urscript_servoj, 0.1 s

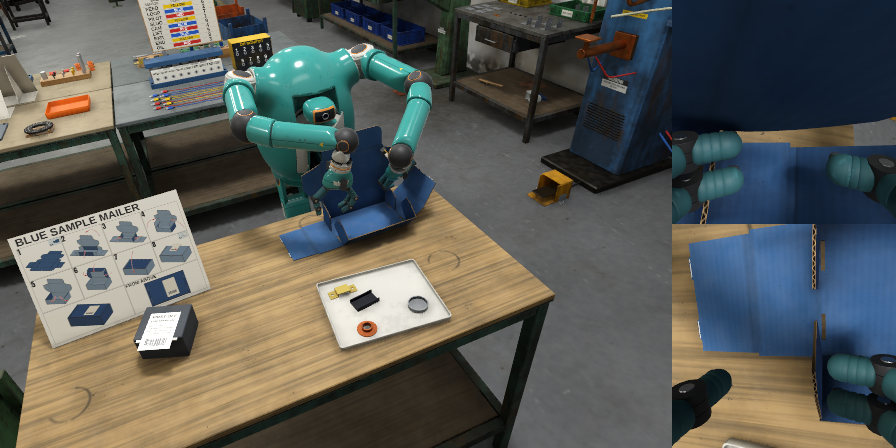R joints 92 35 -76 69 89 -100 -37, 521 -133 950, -11 -21 -97, 1 98 -21, 58, tips 0 -42 141, 12 33 133, -12 33 132. L joints 95 31 -99 63 119 -108 -34, 409 160 915, -61 31 -73, 0 92 40, 47, tips 0 33 130, 12 -31 131, -12 -31 131. Torso joints 486. Base. Camera 1585 -542 1739, -75 30 -59, 41 91 -7
servoj([1.6015, 0.6158, -1.3256, 1.2060, 1.5553, -1.7417, -0.6419]) # right
rq_move(139) # right
set_thumb([0.000, -0.042, 0.141]) # right
set_index([0.012, 0.033, 0.133]) # right
set_middle([-0.012, 0.033, 0.132]) # right
servoj([1.6513, 0.5368, -1.7259, 1.1026, 2.0726, -1.8865, -0.5927]) # left
rq_move(160) # left
set_thumb([0.000, 0.033, 0.130]) # left
set_index([0.012, -0.031, 0.131]) # left
set_middle([-0.012, -0.031, 0.131]) # left
set_torso([0.486])
set_base([0.000, 0.000, 0.0000])

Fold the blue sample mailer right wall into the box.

servoj([1.5922, 0.6101, -1.3621, 1.1312, 1.5323, -1.7523, -0.7097]) # right
rq_move(154) # right
set_thumb([0.000, -0.036, 0.134]) # right
set_index([0.012, 0.031, 0.131]) # right
set_middle([-0.012, 0.031, 0.130]) # right
servoj([1.6449, 0.5242, -1.7333, 1.0878, 2.0687, -1.8889, -0.5922]) # left
rq_move(151) # left
set_thumb([0.000, 0.032, 0.130]) # left
set_index([0.012, -0.032, 0.131]) # left
set_middle([-0.012, -0.040, 0.133]) # left
set_base([0.000, 0.000, 0.0001])
